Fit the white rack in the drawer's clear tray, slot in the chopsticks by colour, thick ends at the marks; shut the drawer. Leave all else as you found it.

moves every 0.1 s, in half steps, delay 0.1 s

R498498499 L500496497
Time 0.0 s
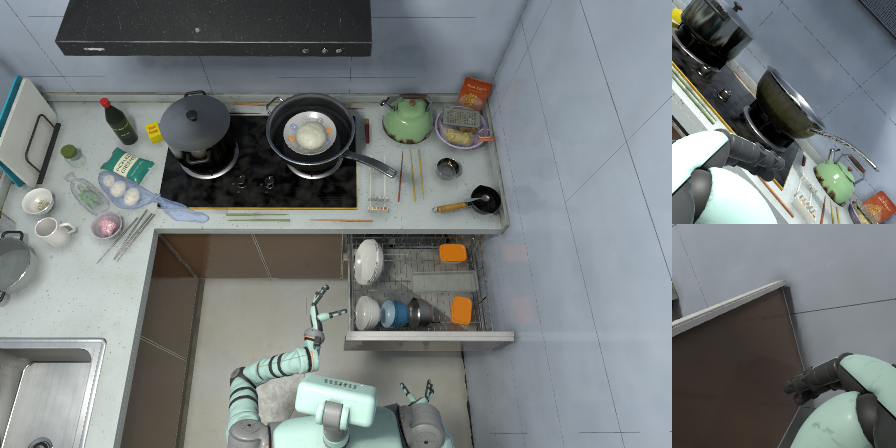C565 R572934295494549587600498508081t513490603i518589604m503590605e595880209 L498847350581498559558486420080t513510603i518411604m503411605e423894294

R499486507504496498500t500506501i500494501m500494500 L497498498
R499470520509490495500t500511501i500489501m500488500 L493500499500500497500
R496450537516482490500t500511501i500488501m500488500 L490506503498500493500
R491432557522472485500t500512500i500489500m500488500 L488514508497498490500
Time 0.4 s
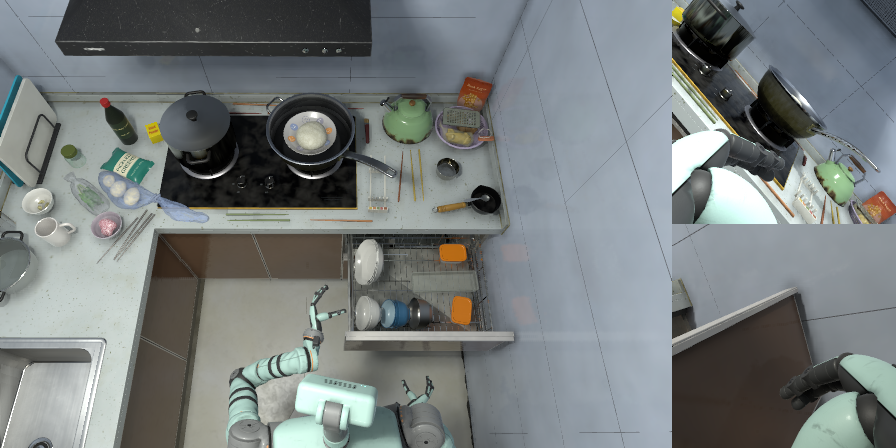C565 R572929299490545589599494514071t513497605i518580606m503581605e596880209 L497848350581497559558485420080t513510603i518411604m503411605e422894293

R484422564526466480500t500511500i500489500m500488500 L486520512497498490500
R479418565527464478500t500512500i500490500m500488500 L482524513496498489500
R473418560527464478500t500511500i500490500m500489500 L477528513496496489500
R468420553527464478500t501511499i500494499m500497499 L476530511496496489500
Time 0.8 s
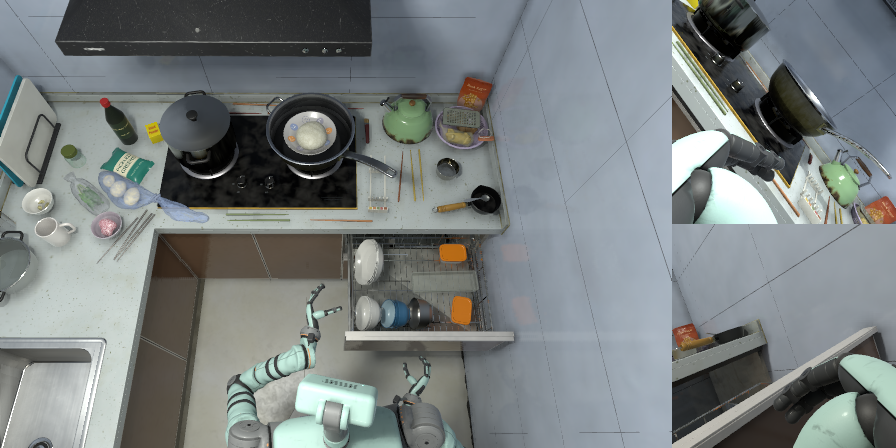C565 R567912313473530591590475535044t513511605i518567606m503567605e605879217 L494853354579492560558478421080t513510603i518411604m503411605e420897288

R464424545527462478500t500499500i500498500m500498500 L474532510496496489500
R460428540526464477500t500501500i500498500m500498500 L471536510496494489500
R459432536526464477500t500512497i500490498m500494499 L468538508493494489500
R456438529524464476500t500502500i500499500m500498500 L467540507493494489500
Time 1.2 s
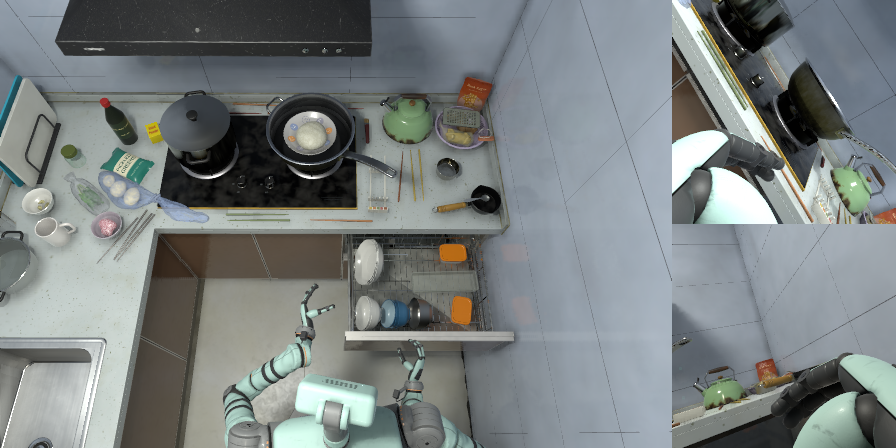C565 R558895323452519586571452551034t513515604i518562605m503563605e615877229 L488861356576488564558470424080t513510603i518411604m503411605e417900280

R454444525523466475500t501511498i500494499m500496499 L466546504495492491500
R456450523522468472500t500495501i500504501m500502501 L463548501493492492500
R457456522522468469500 L462550500493492492500
R457462519521468468500 L461554497493490492500
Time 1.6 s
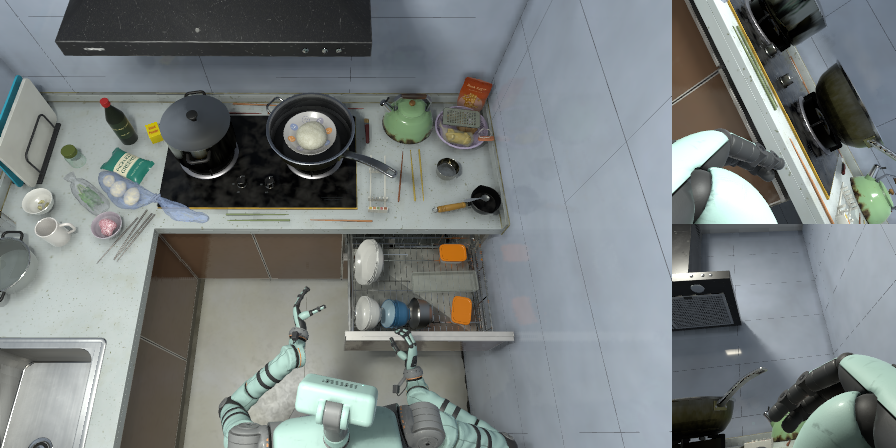C565 R546883330433518572541428556028t513520604i518560605m503561605e624872247 L479873358571486569560462430080t513510603i518411604m503411605e413904269

R458468518521470468500i500502500 L461556492492490494500e497514446
R461474517519472467500 L458558489492490494500e495512445
R467482519517474465500 L457560486492490494500e492508445
R470486522517476462500 L457562481491490495500e494506444
